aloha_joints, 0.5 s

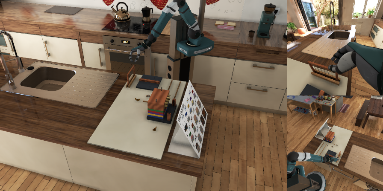R joints 95 24 119 -18 57, 41 -605 184, 46 -51 -72, -74 -68 1, 18, tips 15 30 124, 21 63 126, 4 63 125. Torso joints 718. Base. Camera 1740 -1487 1227, -70 40 -59, 51 86 -2
[1.661, 0.423, 2.077, -0.321, 1.003, 0.18, 0.015, 0.030, 0.124, 0.021, 0.063, 0.126, 0.004, 0.063, 0.125, 0.718, 0.000, 0.000, 0.000]

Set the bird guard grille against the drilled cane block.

[1.659, 0.422, 2.080, -0.323, 1.004, 0.18, 0.015, 0.030, 0.124, 0.021, 0.063, 0.125, 0.004, 0.063, 0.126, 0.718, -0.002, 0.000, -0.013]
